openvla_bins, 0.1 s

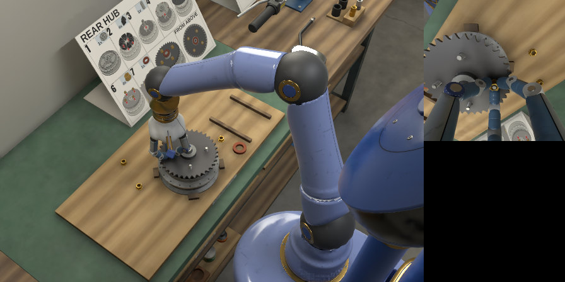R -107 27 1286, 0 60 80, -93 -29 21, 10, tips 0 -13 146, 11 7 146, -11 7 146. Camera 1157, 0 -60 -80

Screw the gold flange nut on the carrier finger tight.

128 128 128 129 155 164 0 128 128 128 128 128 128 128 128 128
